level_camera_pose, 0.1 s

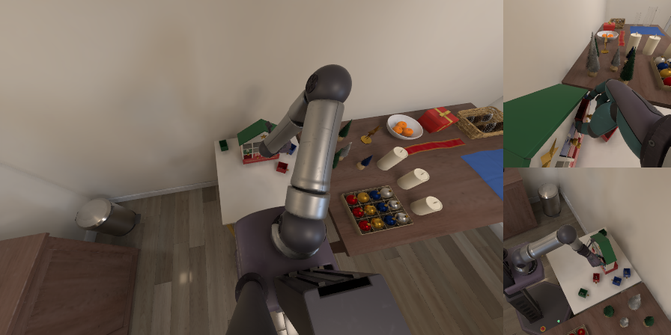R 153 733 581, -12 79 61, 98 0 19, 30, tips 16 15 124, 16 74 125, 7 45 63, -10 43 56, -22 42 51. Base. Camera 934, 0 87 50, 100 0 0
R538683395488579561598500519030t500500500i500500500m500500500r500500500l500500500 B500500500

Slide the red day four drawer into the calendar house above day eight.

R538683395488579561598500519015t501514498i501487498l501499501
